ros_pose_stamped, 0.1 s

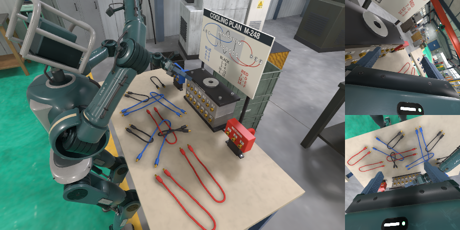R 347 64 486, 0 0 -100, 0 100 0, 110. L 606 70 267, 46 -86 -20, -61 -48 63, 110. Base. Camera 138 -728 808, 32 67 -67, 90 -43 1
right_pose: {position: {x: 0.3466, y: 0.0641, z: 0.4858}, orientation: {x: 0.000, y: 1.000, z: 0.000, w: 0.000}}
right_gripper: {position: 0.1100}
left_pose: {position: {x: 0.6060, y: 0.0699, z: 0.2668}, orientation: {x: 0.761, y: -0.147, z: 0.398, w: 0.490}}
left_gripper: {position: 0.1100}
base: {forward: 0.0000, left: 0.0000, turn_left: 0.000}

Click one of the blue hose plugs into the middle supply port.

right_pose: {position: {x: 0.3466, y: 0.0642, z: 0.4859}, orientation: {x: 0.000, y: 1.000, z: 0.000, w: 0.000}}
left_pose: {position: {x: 0.5941, y: 0.0628, z: 0.2225}, orientation: {x: 0.781, y: -0.306, z: 0.368, w: 0.402}}
base: {forward: -0.0001, left: -0.0001, turn_left: 0.000}
